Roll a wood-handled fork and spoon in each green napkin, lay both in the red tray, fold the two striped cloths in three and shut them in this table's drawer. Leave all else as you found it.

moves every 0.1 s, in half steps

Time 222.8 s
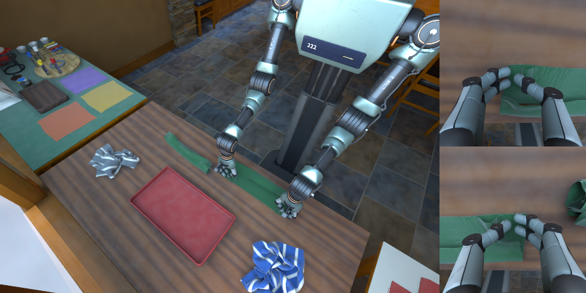C551 R512734392503600498422504562004t500489644i512510645m488510645e551647456 L573733344497600503422496562004t500510643i512489645m488490645e627646396

R504498499499500498500t500496502i500504502 L498498504501500502500t500505502i500497501m500497501
Rt500504499i500498500m500498500 Lt500496498i500503499m500503499
R504500499499500498500t500511495i500492497m500492497 L498498504501500502500t500488495i500509497m500509497
Rt500518492i500487495m500487495 L498498504501500502500t500482491i500514494m500514494
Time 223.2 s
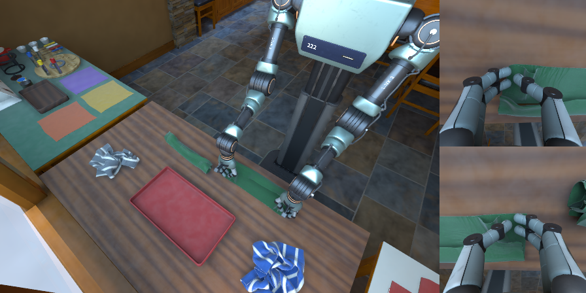C551 R512734392504600497422505562000t500493642i512508644m488508645e551647456 L572733345496600504422495562000t500507642i512492644m488492644e627646396

R504498499499500498500t500516492i500487495m500487495 L500498503501500502500t500485493i500513495m500513495
Rt500511495i500490496m500490496 L500496503501500502500t500490495i500510496m500510496
R503496500499500498500t500494505i500504503m500503503 L501498504501500502500t500508506i500496504m500496504
Rt500495505i500502503m500501503 L501498504501500502500t500506506i500497504m500498504
